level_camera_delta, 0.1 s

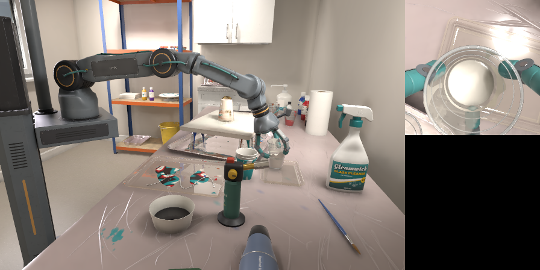R 275 328 887, 43 90 -2, -40 18 -90, 63, tips 0 -40 146, 34 19 146, -34 20 146. Camera 401, 0 29 96, 100 -1 0

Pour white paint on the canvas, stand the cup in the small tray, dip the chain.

R501509499500500500485t500508498i488493497m513493497
